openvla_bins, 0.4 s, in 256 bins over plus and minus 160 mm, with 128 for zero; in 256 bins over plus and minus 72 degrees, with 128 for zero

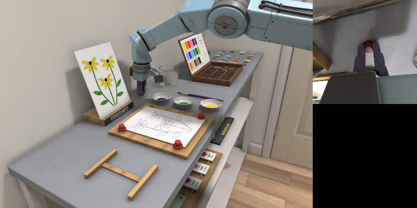R -62 -50 881, -7 86 50, 51 -40 76, 15. Camera 355, -5 -90 -44

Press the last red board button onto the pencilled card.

128 123 124 128 128 128 0
